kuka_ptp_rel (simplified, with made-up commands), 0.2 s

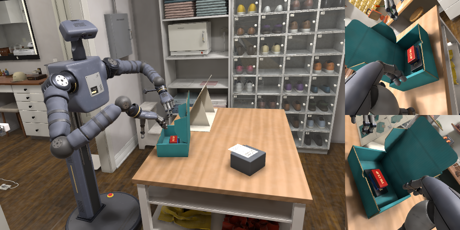R joints 36 40 -36 119 56 -70 0, 500 -107 1000, 14 10 -99, 61 77 16, 96, tips 15 -12 123, 21 106 124, 4 106 125, -12 107 122, -28 104 102. L joints 49 77 -68 126 66 -34 -7, 452 223 962, 25 -3 -97, -54 83 -16, 53, tips 15 -13 125, 24 -81 126, 6 -81 125, -10 -40 66, -22 -39 60. Torso joints 749. Base. Camera 1027 -1155 1523, -35 87 -36, 94 34 -7

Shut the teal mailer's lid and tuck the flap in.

R: PTP_REL {A1 2.67, A2 0.89, A3 2.10, A4 -5.05, A5 11.82, A6 2.99, A7 -12.80}
L: PTP_REL {A1 -3.08, A2 0.38, A3 1.87, A4 1.48, A5 -8.24, A6 0.47, A7 16.95}
L: GRIP(87.9)
L: SET_thumb({thumb_x 0.0, thumb_y 8.5, thumb_z 0.2})
L: SET_index({index_x -0.9, index_y -5.1, index_z 0.3})
L: SET_middle({middle_x 0.0, middle_y -7.7, middle_z 0.1})
